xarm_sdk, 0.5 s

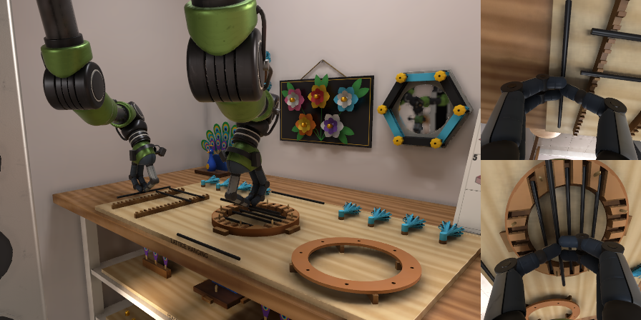R 442 53 794, 12 -1 -99, 99 0 12, 0, tips 0 -8 129, 12 6 130, -12 6 130. L 414 463 767, 0 3 -100, 3 -100 -3, 0, tips 0 8 129, 12 -2 128, -12 -6 131. Base. Camera -181 -543 1048, 70 70 -17, 70 -71 -2
right.set_servo_cartesian([441.8, 53.3, 794.2, 173.1, 0.4, 89.7])
right.set_gripper_position(0)
right.move_thumb(0.0, -8.3, 129.0)
right.move_index(11.5, 5.9, 130.4)
right.move_middle(-11.5, 5.9, 130.4)
left.set_servo_cartesian([413.8, 462.5, 767.4, -178.4, -0.3, 1.5])
left.set_gripper_position(0)
left.move_thumb(0.0, 7.9, 129.0)
left.move_index(11.5, -1.5, 128.0)
left.move_middle(-11.5, -6.1, 131.5)
base.move(0.0, 0.0, 0.0)

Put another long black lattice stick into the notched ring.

right.set_servo_cartesian([441.6, 53.5, 786.1, 173.6, 0.3, 89.6])
right.set_gripper_position(2)
right.move_thumb(0.0, 7.7, 117.0)
right.move_index(11.5, -7.1, 122.4)
right.move_middle(-11.5, -6.1, 122.4)
left.set_servo_cartesian([414.1, 462.2, 766.0, -178.4, -0.2, 1.5])
left.move_thumb(0.0, -4.3, 121.0)
left.move_index(11.5, 3.4, 124.7)
left.move_middle(-11.5, 7.7, 122.5)
base.move(0.2, 0.2, 0.0)
